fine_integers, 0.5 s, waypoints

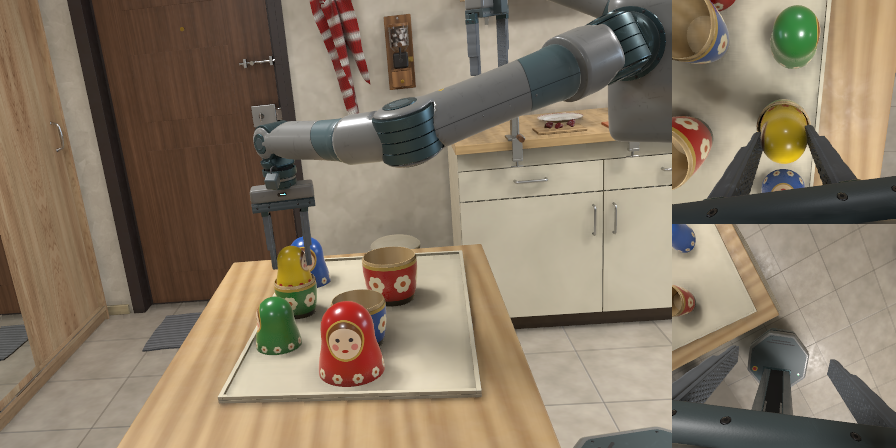R 442 12 1311, 0 0 -100, 0 -100 0, 128. L 613 593 985, 0 0 -100, 72 69 0, 60. Base. Camera -365 1520 1461, 64 -71 -29, -76 -64 -11
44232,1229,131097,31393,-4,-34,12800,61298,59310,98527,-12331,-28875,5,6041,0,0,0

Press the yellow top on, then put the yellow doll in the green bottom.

44241,1223,131086,31391,-4,-38,12800,61384,59278,98531,-12410,-28862,48,8388,4,-10,-4
